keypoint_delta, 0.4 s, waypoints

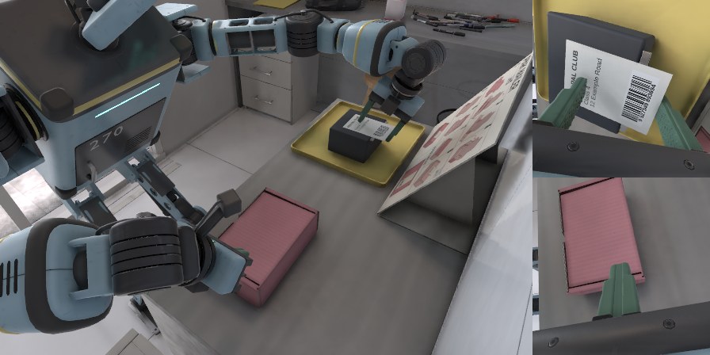R -61 461 328, 37 76 53, 82 1 -58, 0. L 263 523 763, -28 94 19, 75 34 -57, 76. Base. Camera 1372, -3 67 74, 100 4 0

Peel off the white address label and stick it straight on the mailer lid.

R500501500 L508486495481491512519509484 B500500500
